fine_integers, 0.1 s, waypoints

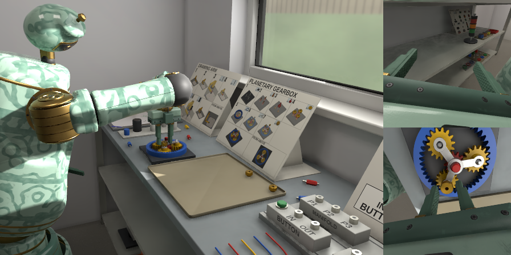R 526 43 828, 0 0 -100, 100 -1 0, 33. L 232 310 607, 69 -72 -7, -71 -66 -25, 110. Base. Camera 24 -1100 1276, 45 84 -30, 88 -47 1
52630,4269,82845,-22301,-22085,-52,3347,23230,30953,60724,17727,-10383,18435,11000,0,0,0

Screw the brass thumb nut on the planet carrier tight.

52613,4367,82918,-9424,-29936,-6,3347,23207,30970,60767,17761,-10432,18427,11000,10,-19,4
